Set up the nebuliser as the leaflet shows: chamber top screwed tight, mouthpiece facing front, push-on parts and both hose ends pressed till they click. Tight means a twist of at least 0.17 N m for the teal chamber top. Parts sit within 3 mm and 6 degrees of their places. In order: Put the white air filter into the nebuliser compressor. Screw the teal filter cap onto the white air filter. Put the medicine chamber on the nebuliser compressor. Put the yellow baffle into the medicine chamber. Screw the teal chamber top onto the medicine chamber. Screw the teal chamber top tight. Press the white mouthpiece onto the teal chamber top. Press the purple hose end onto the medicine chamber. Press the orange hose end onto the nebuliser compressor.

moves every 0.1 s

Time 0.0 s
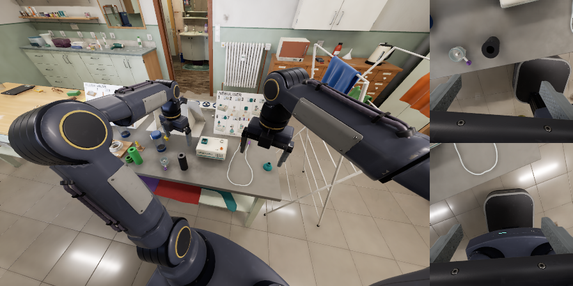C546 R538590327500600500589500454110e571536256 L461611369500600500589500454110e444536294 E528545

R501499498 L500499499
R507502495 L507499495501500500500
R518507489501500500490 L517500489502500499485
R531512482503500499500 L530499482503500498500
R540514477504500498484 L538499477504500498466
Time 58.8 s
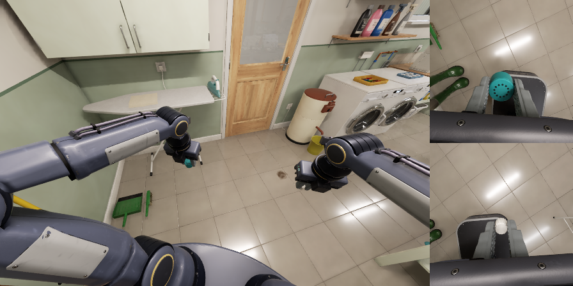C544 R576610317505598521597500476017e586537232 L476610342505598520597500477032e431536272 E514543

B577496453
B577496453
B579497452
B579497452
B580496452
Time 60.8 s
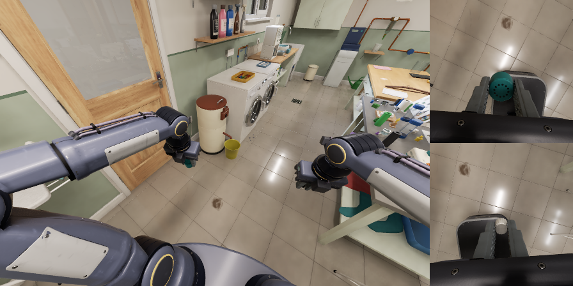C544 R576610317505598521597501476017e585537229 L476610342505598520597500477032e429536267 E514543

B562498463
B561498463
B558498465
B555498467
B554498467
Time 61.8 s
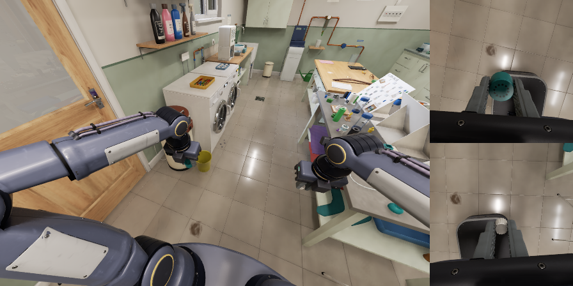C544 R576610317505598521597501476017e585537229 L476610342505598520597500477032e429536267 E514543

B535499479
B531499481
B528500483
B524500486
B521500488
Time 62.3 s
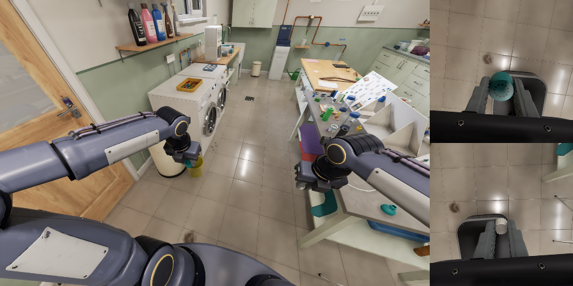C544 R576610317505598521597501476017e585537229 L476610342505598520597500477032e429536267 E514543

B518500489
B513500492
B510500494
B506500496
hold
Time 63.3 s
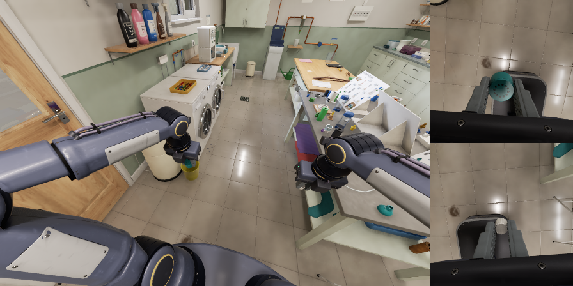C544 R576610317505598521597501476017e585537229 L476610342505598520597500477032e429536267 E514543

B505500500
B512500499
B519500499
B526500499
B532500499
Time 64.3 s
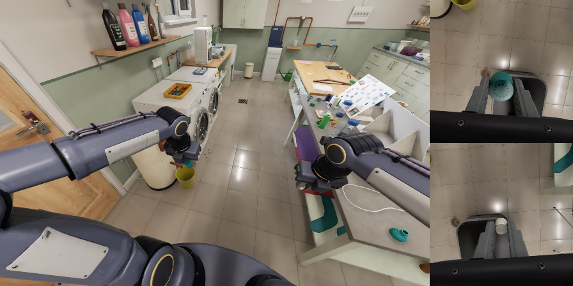C544 R576609318505598521597501476017e585537230 L476610342505598521597500477032e429536268 E514543

B563500497
B569500497
B570500497
B574500497
B575500497
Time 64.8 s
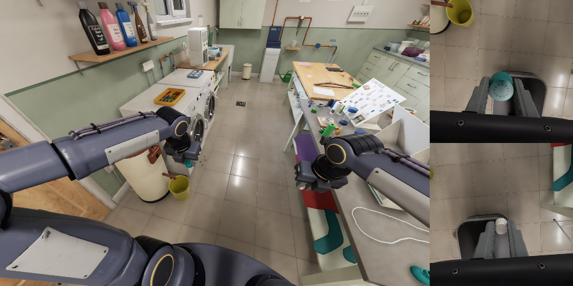C544 R576610317505598521597501476017e585537229 L476610342505598520597500477032e429536267 E514543

B576500497
B577500496
B577500496
B575500497
B573500497
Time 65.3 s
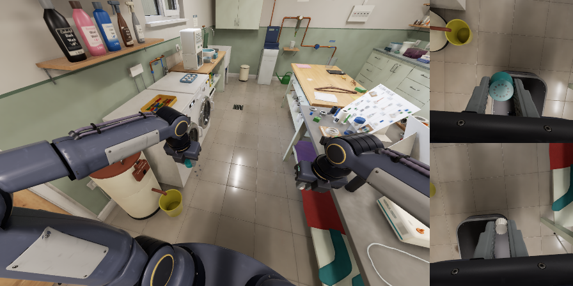C544 R576610317505598521597501476017e585537229 L476610342505598520597500477032e429536267 E514543

B571500497
B569500497
B567500497
B562500497
B557500498
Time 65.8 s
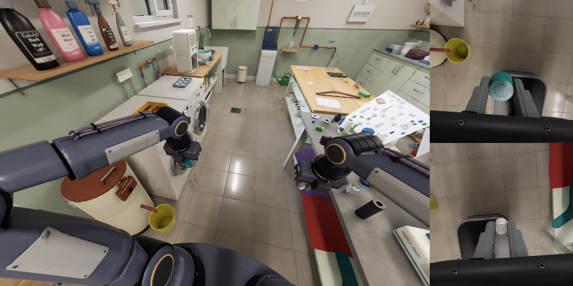C544 R576610317505598521597501476017e585537229 L476610342505598520597500477032e429536267 E514543

B553500498
B547500498
B543500498
B536500498
B531500499
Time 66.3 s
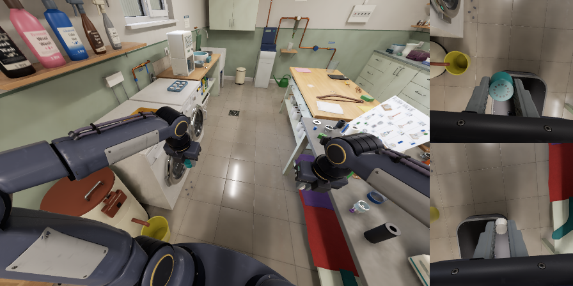C544 R576610317505598521597501476017e585537229 L476610341505598520597500477032e429536267 E514543

B523500499
B516500499
B509500499
hold
B502500495
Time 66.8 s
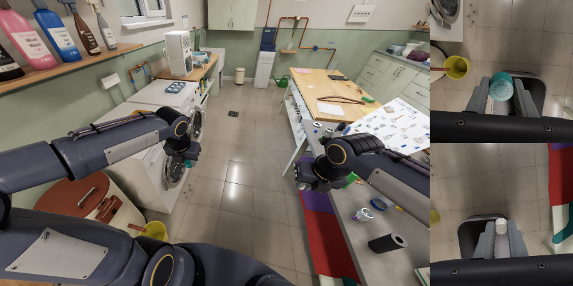C544 R576610317505598521597501476017e585537229 L476610341505598520597500477032e429536267 E514543

B504500488
B507500481
B510499474
B512499467
B514499459
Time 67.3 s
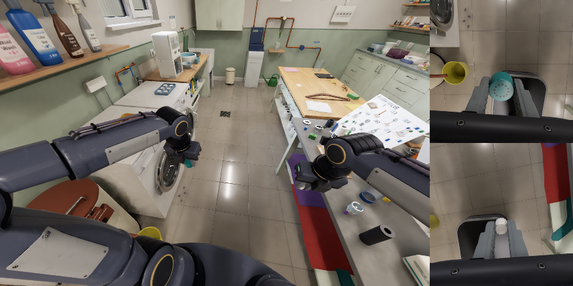C544 R576610317505598521597501476017e585537229 L476610342505598520597500477032e429536267 E514543

B517499453
B519499448
B521499442
B522499437
B525498430
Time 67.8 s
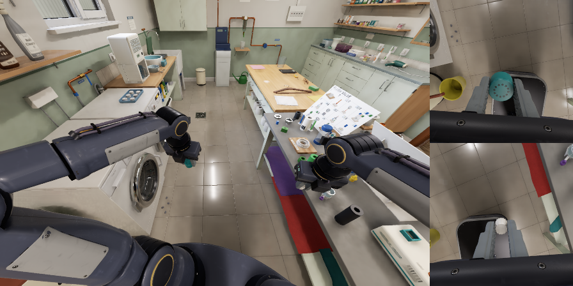C544 R576610317505598521597501476017e585537229 L476610342505598520597500477032e429536267 E514543

B526498428
B528498422
B528498421
B530498418
B531497414
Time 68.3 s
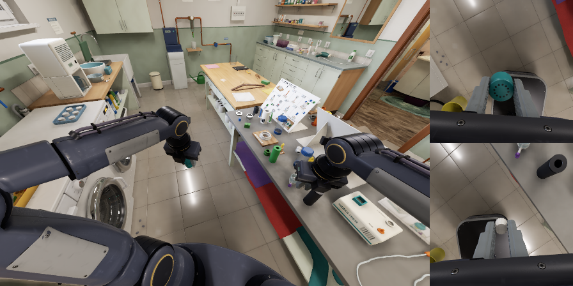C544 R576610317505598521597501476017e585537229 L476610342505598520597500477032e429536267 E514543

B531497412
B532497411
B532498412
B532497411
B532497411
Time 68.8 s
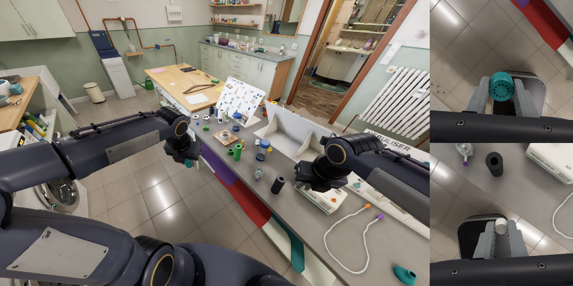C544 R576610317505598521597501476017e585537229 L476610342505598520597500477032e429536267 E514543

B531497415
B529498418
B528498421
B528498422
B527498425
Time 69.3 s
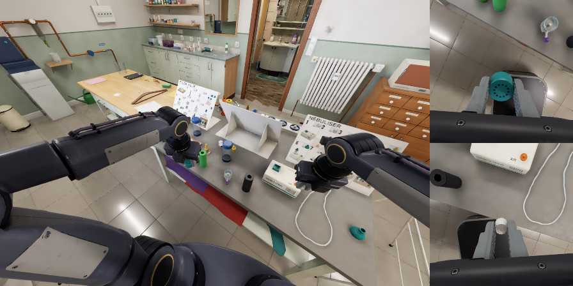C544 R576610317505598521597501476017e585537229 L476610342505598520597500477032e429536267 E514543

B525498431
B523498435
B521499443
B519499446
B517499452
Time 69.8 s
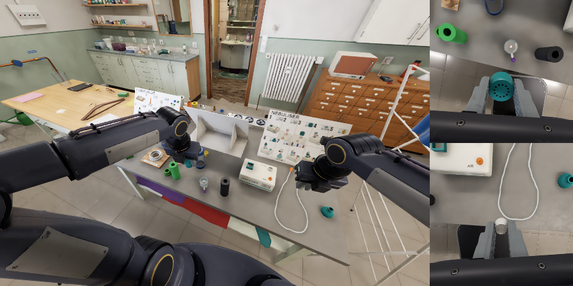C544 R576610317505598521597501476017e585537229 L476610342505598520597500477032e429536267 E514543

B514499460
B513500466
B510500473
B507500480
B504500488
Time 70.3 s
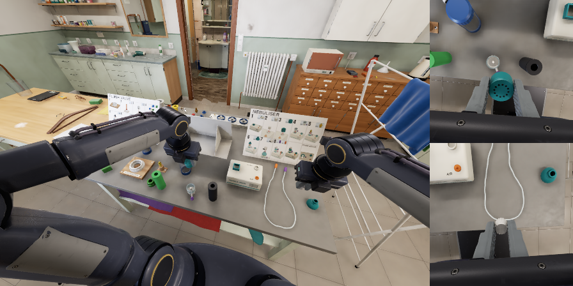C544 R576610317505598521597501476017e585537229 L476610342505598520597500477032e429536267 E514543

hold
hold
hold
R499488503
R496480509499499500500
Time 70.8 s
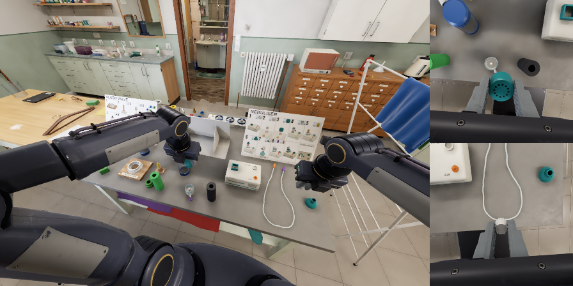C544 R576608318505598521597501476017e585537229 L476610342505598520597500477032e429536267 E514543

R491493522498497500500
R486516534496496500500
R484530541495495500500
R484534542495494500500
R484534541496494500500
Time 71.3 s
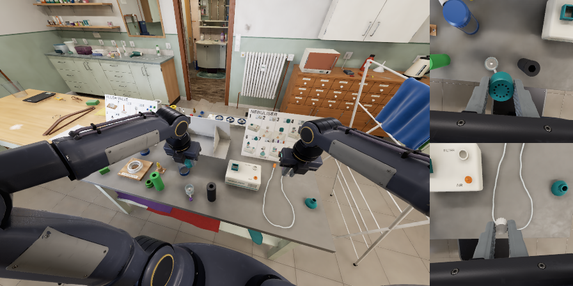C544 R569615335503599514599499483017e582536253 L476610342505598520597500477032e429536267 E514543

R484533540496494501500
R484533540496494501500
R484534541495493501500
R485533540495494501500
R485534540496494501500
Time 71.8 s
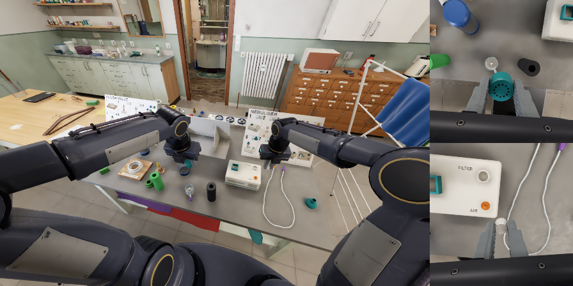C544 R561633356501600504600499494017e576544283 L476610342505598520597500477032e429536267 E514543

R485533538497495501500
R486532535497495501500
R491529523
R496524511500499500500
R499513503
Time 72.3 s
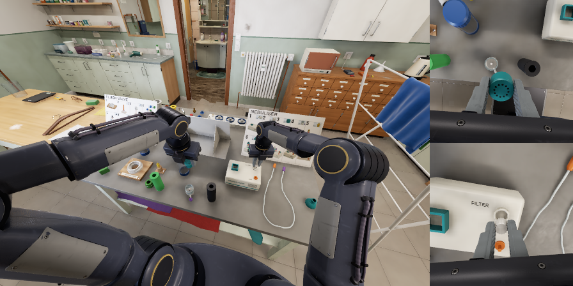C544 R555649370500600499600500501017e571558301 L476610341505598520597500477032e429536266 E514543

R500504500
hold
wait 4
R501499499
hold
hold
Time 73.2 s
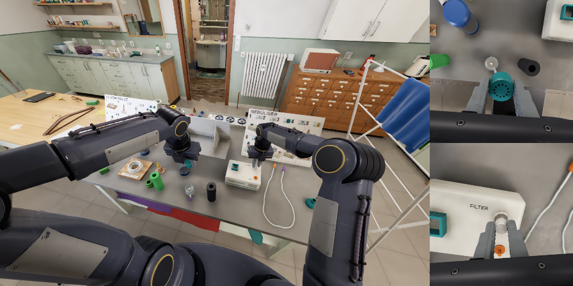C544 R555650371500600500600500501017e571558302 L476610341505598520597500477032e429536267 E514543

hold
R500500500
R500502501
R501504501
R501505500
R500505500
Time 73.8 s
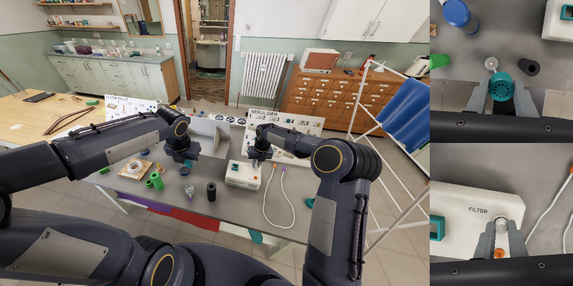C544 R555652372500600500600500501017e571559303 L476610341505598520597500477032e429536267 E514543

R500505499
R500504499
R500506499
R501507500
hold
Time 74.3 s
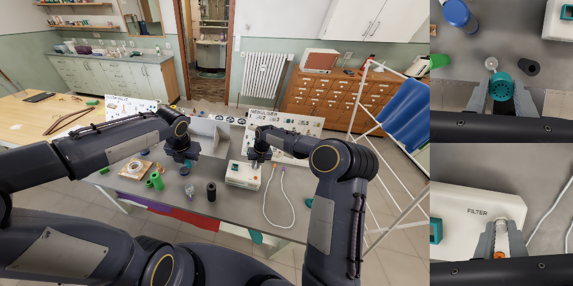C544 R555654372500600499600500501017e571560304 L476610342505598520597500477032e429536267 E514543

hold
R501500500
R501499500500500500522
hold
hold
hold
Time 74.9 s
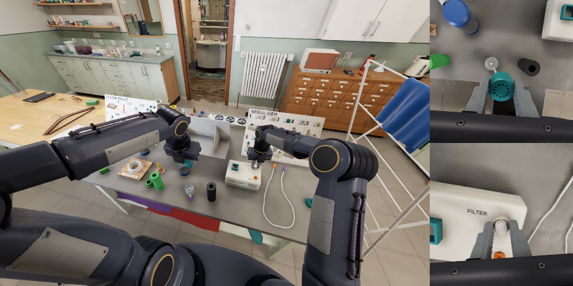C544 R555654372500600499600500501029e571560304 L476610342505598520597500477032e429536267 E514543

R500499499
hold
R500497499 L501497499
R502487498501499500500 L503487500
R506477495501498500503 L509480502500501500500
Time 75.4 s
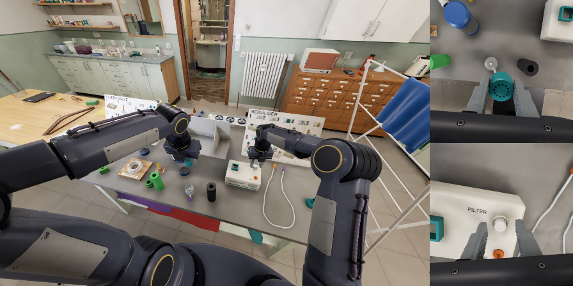C544 R556651371500600500600500502039e571559303 L477607342505598520597500477032e429536266 E514543

R518477487500496500500 L524490507499504501500
R532485479500493500514 L539507513498506502500
R543497474500491500500 L547519517497507503500
R544504472500490500526 L547523517497508502500
R543507470499489500500 L546524516497509501500
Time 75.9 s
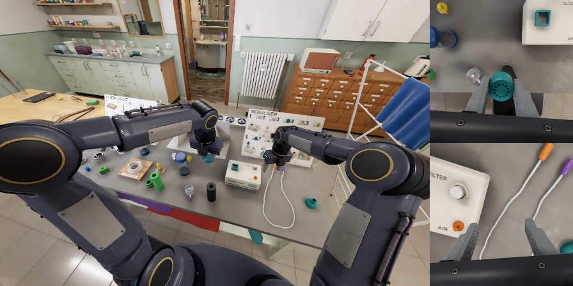C544 R574647360500600500599500516065e581553292 L497613350503599515594502465032e437537287 E514543

R543507471500488500512 L546524515497509501500
R544507471500488500500 L547524515497509502500
R544507471500488500500 L546525516497510502500
R544508471500488500500 L546525517497510501500
R542507472500489500500 L545524516497510501500
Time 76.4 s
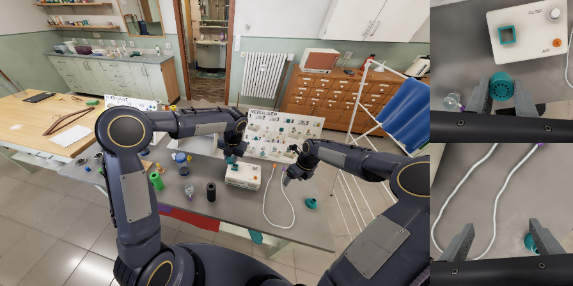C544 R597652346499600500593500537077e592550281 L521626358502600508586502450032e455544311 E514543

R543507471500489499500 L546525516497509501500
R543508472500489499500 L546525516497509501500
R541511473500490500500 L545525517497509501500
R537514476500492500500 L545525517497509501500
R524517483500495500500 L543525516498507500500
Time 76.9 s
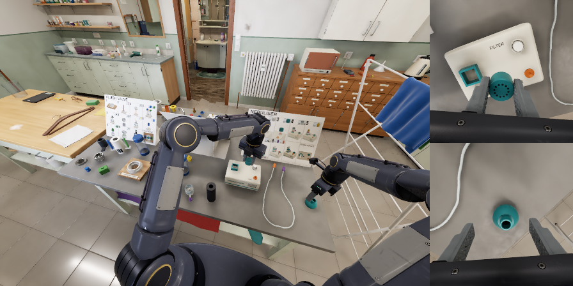C544 R618658333500600500585500552077e601551272 L545639367500600501577501436032e477560326 E514543

R512518491 L539525514498506500500
R503512496500499500500 L525524510499504500500
L512521505
L503512502
R499498500500500499500
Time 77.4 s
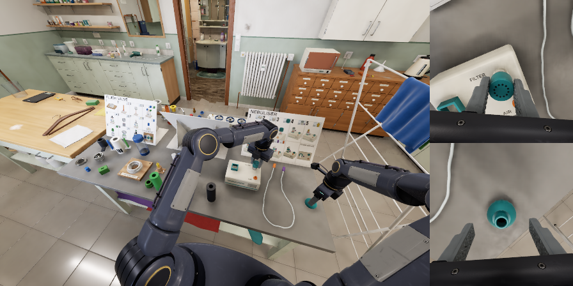C544 R619662331499600500584500554077e603553273 L555649371500600499574500433032e490573331 E514543

hold
hold
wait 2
R498499500
R497499500
hold
